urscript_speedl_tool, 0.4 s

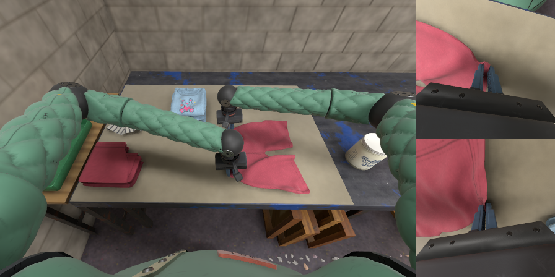R 106 672 572, 12 99 0, -99 12 1, 4. L 94 673 345, 12 99 0, -99 12 1, 11. Base. Head 0 52. Camera 1520, 0 79 61, 100 0 0

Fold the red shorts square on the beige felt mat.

speedl(in_tool([-0.007, -0.018, -0.071, -0.02, -0.01, 0.00]), a=5) # right
rq_move(255) # right
speedl(in_tool([-0.009, -0.020, -0.070, -0.03, 0.00, 0.00]), a=5) # left
rq_move(242) # left
set_base([0.000, 0.000, 0.000])
set_head([0.00, 0.00])
